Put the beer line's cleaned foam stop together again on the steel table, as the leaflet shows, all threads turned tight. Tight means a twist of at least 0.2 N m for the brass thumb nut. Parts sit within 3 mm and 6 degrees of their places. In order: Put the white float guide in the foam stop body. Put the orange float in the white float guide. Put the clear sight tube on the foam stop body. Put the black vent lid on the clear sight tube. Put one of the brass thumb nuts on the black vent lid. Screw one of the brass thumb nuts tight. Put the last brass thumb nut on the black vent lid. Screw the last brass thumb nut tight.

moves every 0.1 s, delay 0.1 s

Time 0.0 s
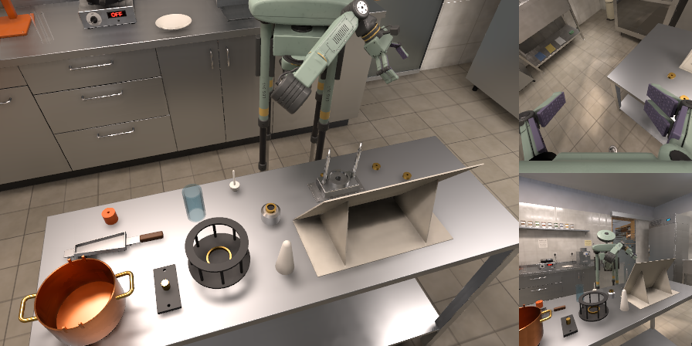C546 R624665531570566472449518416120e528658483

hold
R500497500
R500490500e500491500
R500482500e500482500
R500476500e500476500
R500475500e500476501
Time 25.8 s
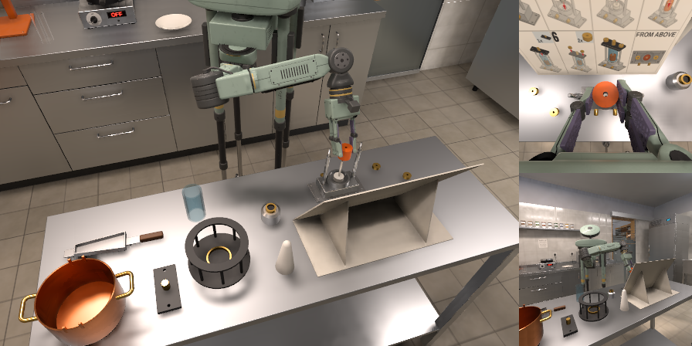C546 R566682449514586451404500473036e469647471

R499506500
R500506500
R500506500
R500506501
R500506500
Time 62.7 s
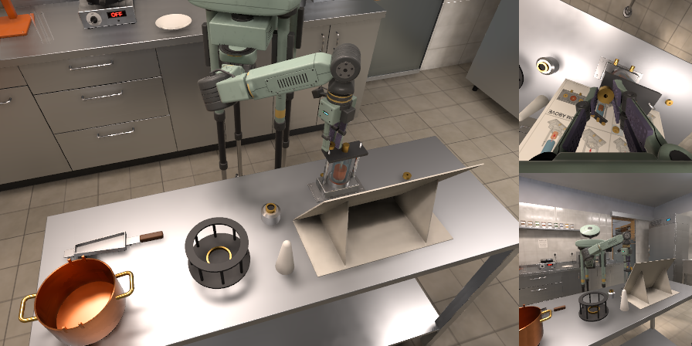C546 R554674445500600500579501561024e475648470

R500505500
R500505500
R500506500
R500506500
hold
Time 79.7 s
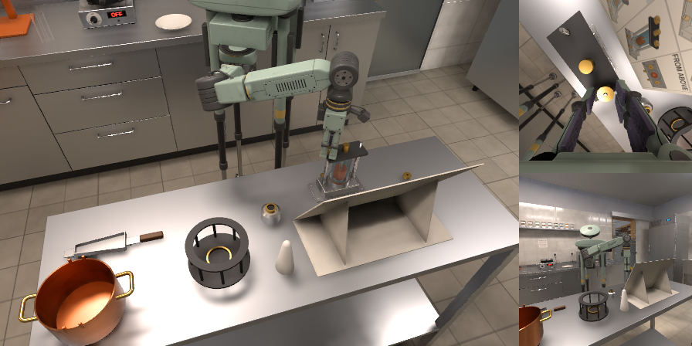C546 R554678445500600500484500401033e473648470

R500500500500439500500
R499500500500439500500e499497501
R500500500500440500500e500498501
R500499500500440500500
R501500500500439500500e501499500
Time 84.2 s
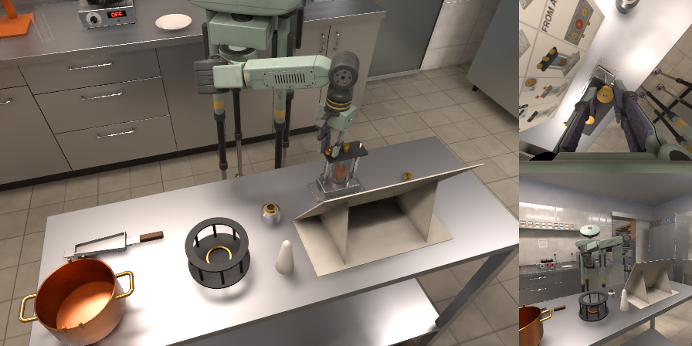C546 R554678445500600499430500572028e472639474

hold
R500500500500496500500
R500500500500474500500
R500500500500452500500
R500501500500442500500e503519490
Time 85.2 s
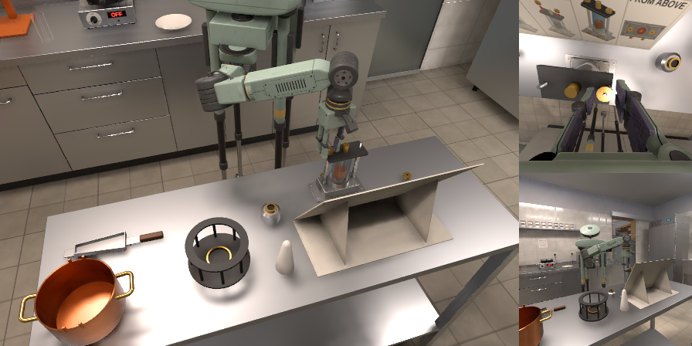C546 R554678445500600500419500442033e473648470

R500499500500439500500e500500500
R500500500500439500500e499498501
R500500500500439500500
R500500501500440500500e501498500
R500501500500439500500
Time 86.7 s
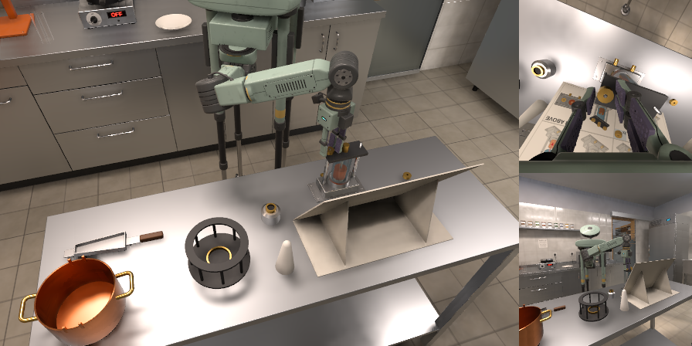C546 R554678445500600500575500567033e473649469

hold
R500500500500498500500
hold
hold
R500500500500501500487
hold
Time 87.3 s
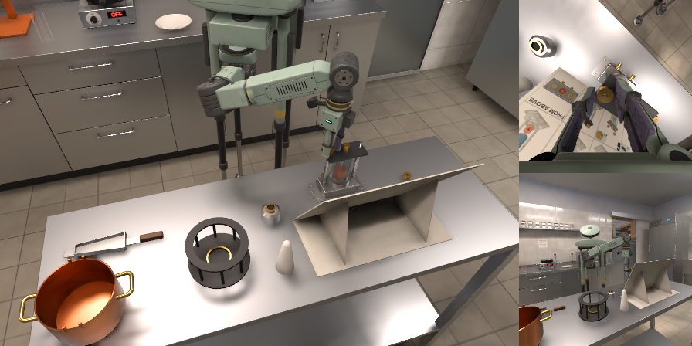C546 R554678445500600500558500582033e474651468

hold
hold
hold
R500500501500500500493
R500500501500504500500
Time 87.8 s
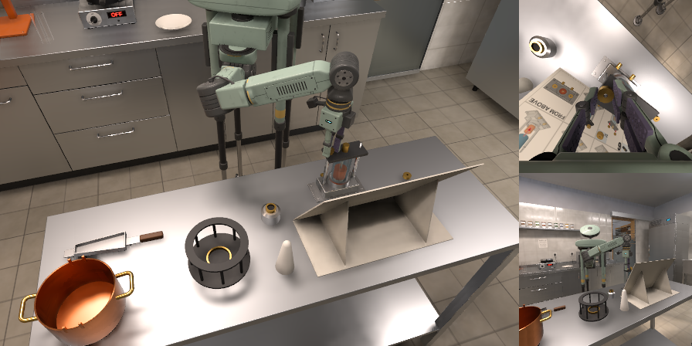C546 R554678445500600500559500581024e474651468

R500500501500524500500
R500500500500547500500
R500500500500558500500
R500500500500560500500
R500500500500560500500
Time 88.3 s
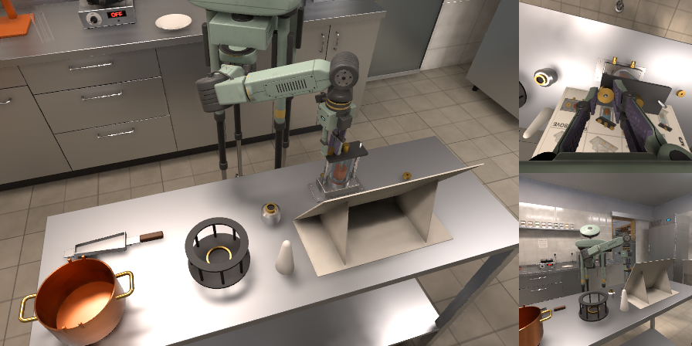C546 R554678445500600500593500536024e473648470

R500500500500562500500
R499500500500560500500
R499500500500562500500
R499500500500561501500e500492504
R499500500500562501500e500497502
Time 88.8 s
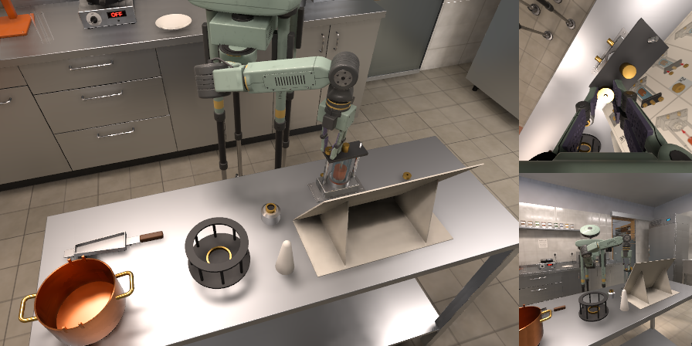C546 R554678445500600500574500432024e472640474

R499500500500560500500e500500500
R499500500500560500500e500499500
R499500500500561500500e500501499
R498500501500561501500e500500500
R498500501500560501500e500501500
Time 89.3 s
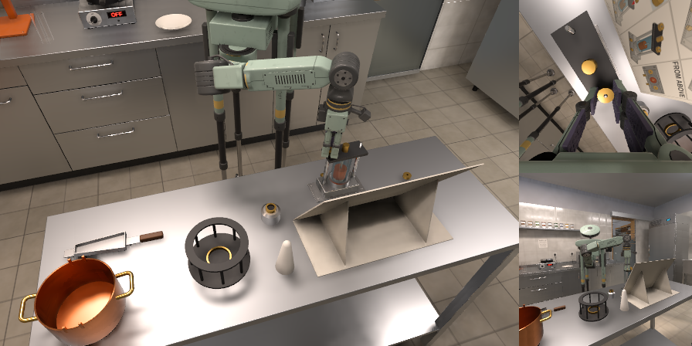C546 R554678445500600500470500405024e472639474

R498500501500560500500e500499501
R498500501500561500500e500500500
R499500501500561500500e500499500
R499500502501561500500e501501499
R499500502501561500500e500499500
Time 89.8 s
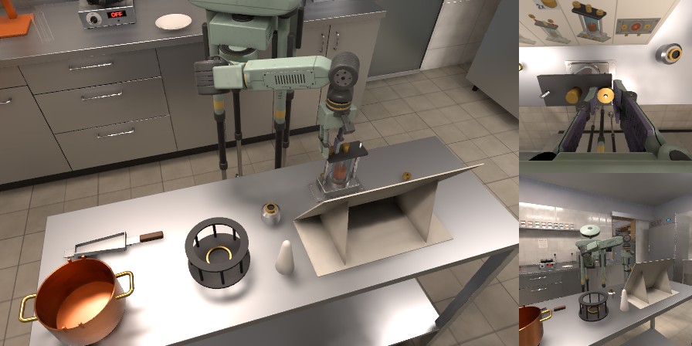C546 R554678444500600499401500485024e472639474

R499500502501561500500e500501499
R499500502500557500510e500502499
R499500502500535500509
R500499501500513500500
hold
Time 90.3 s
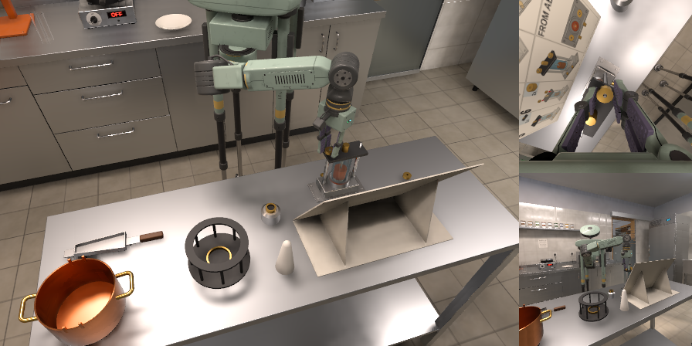C546 R554678445500600499432500574030e471639474

R501500500501496500500
R500501500501477500500
R500500500500457500500
R500500500500447500500e502517491
R500500500500445500500
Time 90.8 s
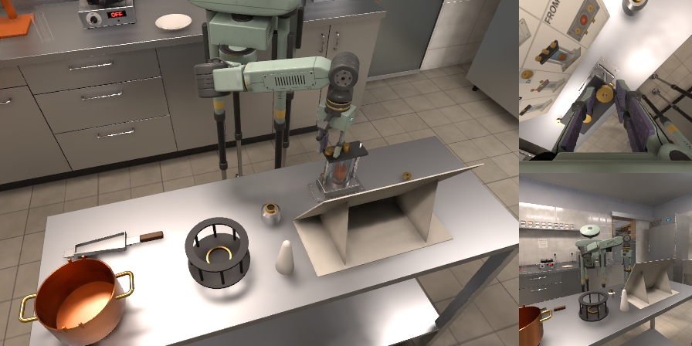C546 R554678445500600500414500550033e472641473

R500501500500444500500
R500500500500445500500
R500500500500445500500e502505498
R500500500500446501500e501500500
R500500500500445500500
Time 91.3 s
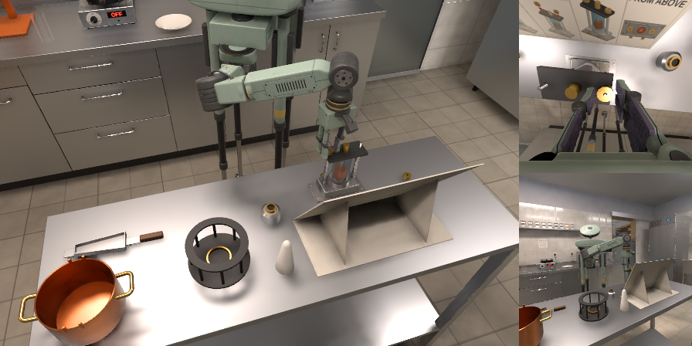C546 R554678445500600500412500453033e473648470

R500500500500445500500e501501499
R500501500500445500500e499499501
R500500500500445500500
R500500500500446500500e500498501
R500500500500448500500
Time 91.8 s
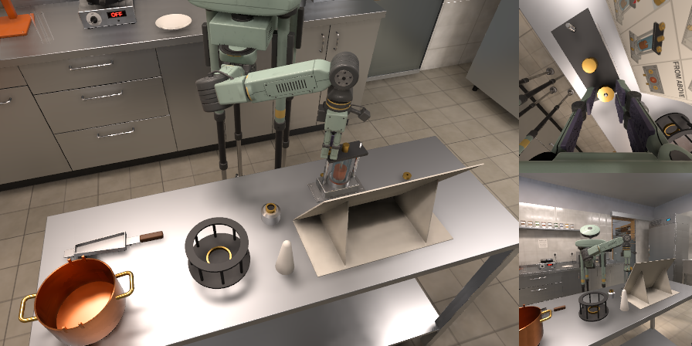C546 R554678445500600500492500400033e473649469

R499499500500467500500
hold
hold
hold
R500500500500500500481
hold
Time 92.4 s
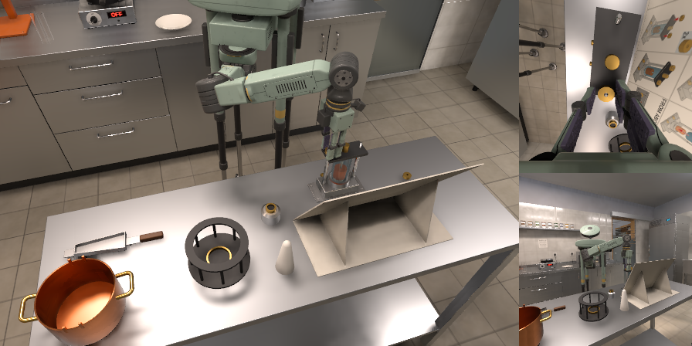C546 R554678445500600500541500409033e473649469

hold
hold
hold
hold
hold
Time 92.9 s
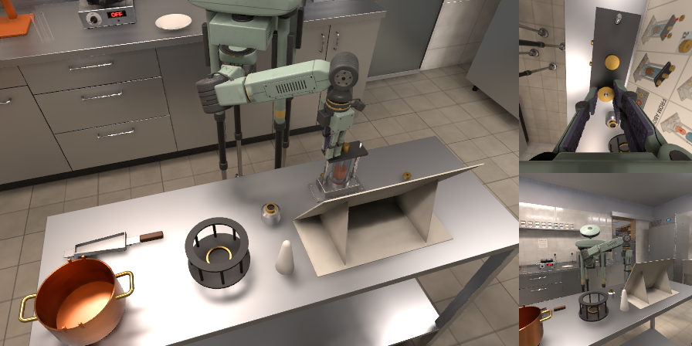C546 R554678445500600500541500409025e473649469

hold
R500500501500503500500
R500500501500522500500
R500500501500541500500
R500500500500550500500
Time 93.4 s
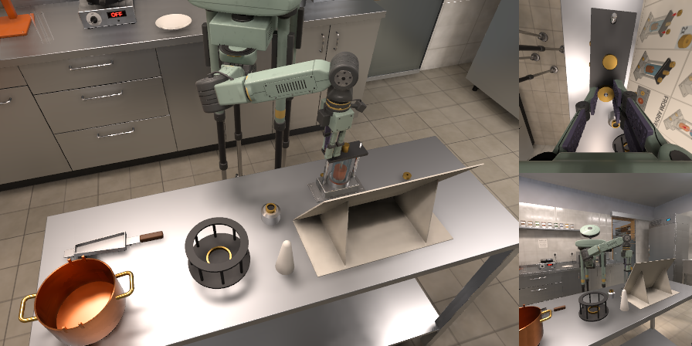C546 R554678445500600500521500402024e473647470

R500500500500553500500
R500500500500553500500
R500500500500551500500
R500500500500539500500
R499500500500527500500
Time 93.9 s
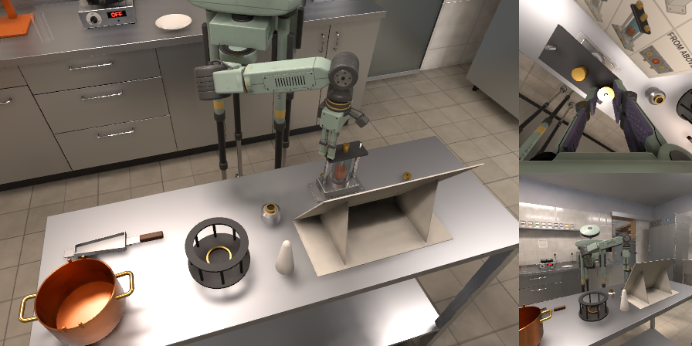C546 R554678445500600500440500420024e472641473

R499500500500520501500
R499500500500518501500e500499500
R499500500500513500500
R499500501500509500500e500505497
R499500501500507500500
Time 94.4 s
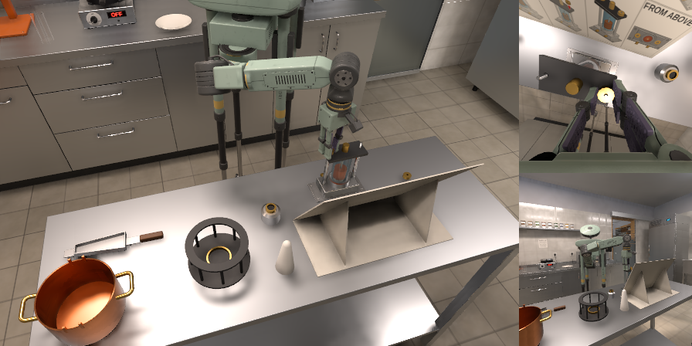C546 R554678445500600500415500448024e472639474

R498500501501506500500
R498500501501506500500
R498499501500506501500
R499499501500507501500
R499499501500507501500
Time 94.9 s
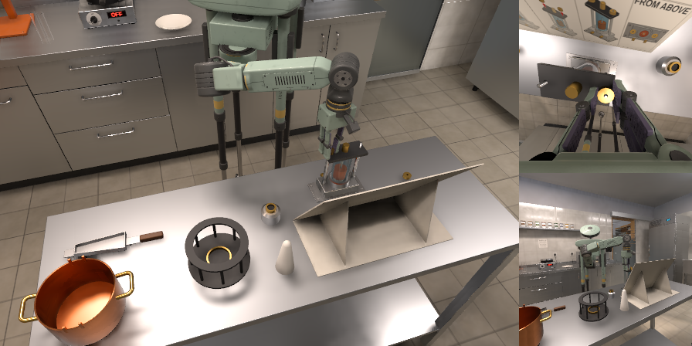C546 R554679444500600499409500459024e472639474

R499499501501506500500
R498499502501506500500
R498499502500506500500
R499499502500506500500
R500499500500499500500
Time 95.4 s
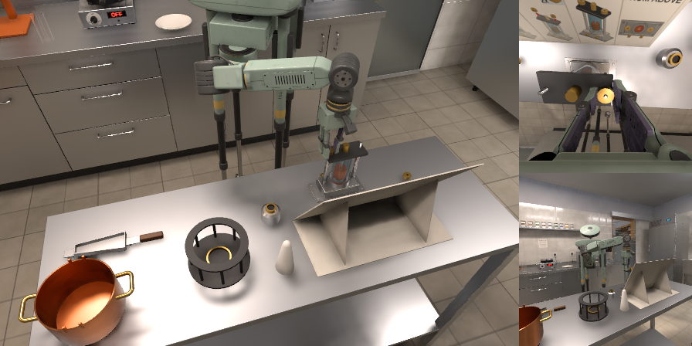C546 R554679444500600499405500470024e471639474

hold
hold
hold
hold
R499499501500505500500
R500499501500511500500
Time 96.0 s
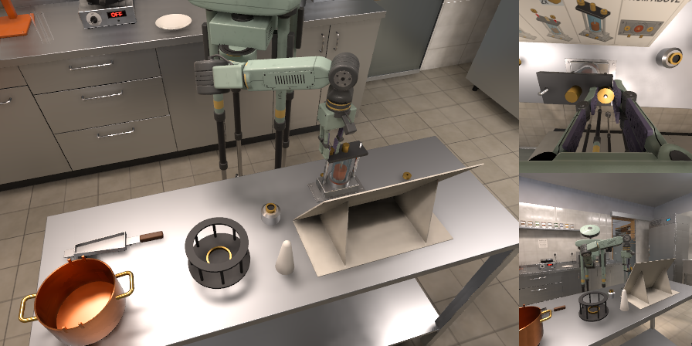C546 R554679444500600500405500469024e471639474

R500499501500512500500e500500500
R500499501500510500500
R500499501500507500500
hold
hold
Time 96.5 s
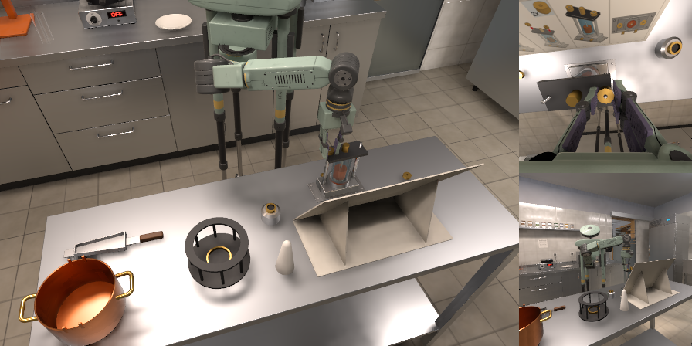C546 R554679444500600499401500484024e471638475

R500499501501501500514
hold
hold
R500500500500501500500
hold
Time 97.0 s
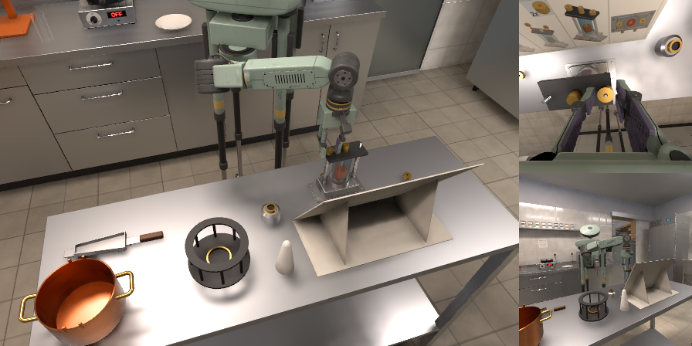C546 R554678445500600500401500484038e472638475

hold
R500488499
R502476499499498499500
R514468502494492494503e505495502
R528468505489486489505e506505496
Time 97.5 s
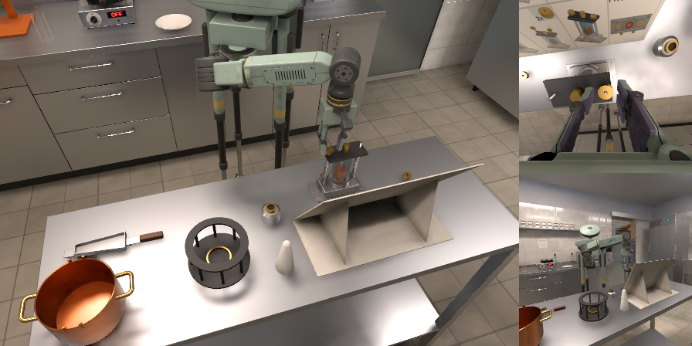C546 R555674444501600499401501484038e473636475

R538478507487480488500e507510494
R544487508485476487500e509511493
R547494509484475488500e511520489
R548496509483474488505e513522488
R550500510484473491500e517516491
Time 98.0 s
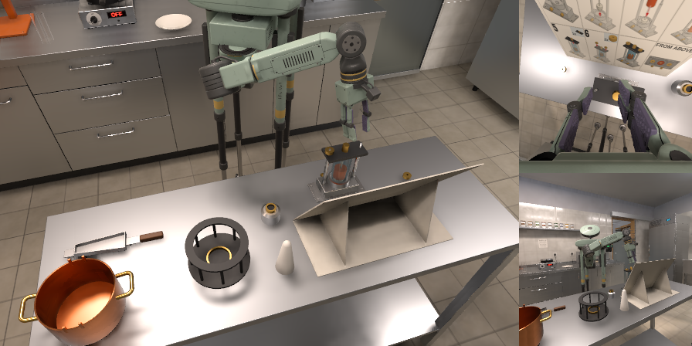C546 R574663448525595480415512448043e477642472

R549504510486474495505e523511494
R549511511488474500500
R549519510490473503503
R544527509492473507500
R539533509494472510500
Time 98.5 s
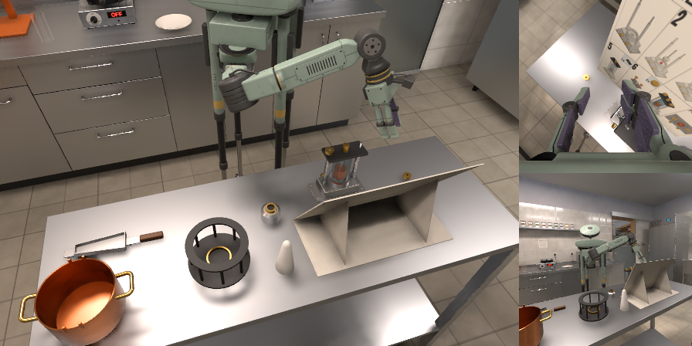C546 R600666453542588476451500413054e492648469

R532538508497473514500
R527540507500474518505
R522541505501475519500
R520541506502475519503
R519541505503477519500
